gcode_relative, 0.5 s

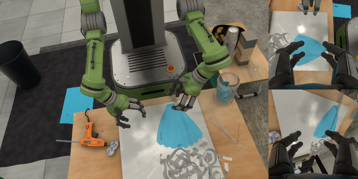R 521 -107 133, 12 45 -89, -21 88 42, 66, tips 18 -41 147, 18 41 147, -18 40 147, -18 -40 147. L 500 75 171, 0 -53 -85, -100 0 0, 50, tips 18 33 147, 18 -33 147, -18 -33 147, -18 33 147. Camera 985 -40 949, -60 -5 -80, 12 98 -15

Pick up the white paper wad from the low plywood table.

T1 G91 G1 X13.1 Y-45.7 Z-9.9 A-0.8 B18.1 C-43.5 S66.0
T2 G91 G1 X0.0 Y0.0 Z0.0 A0.0 B0.0 C0.0 S50.3
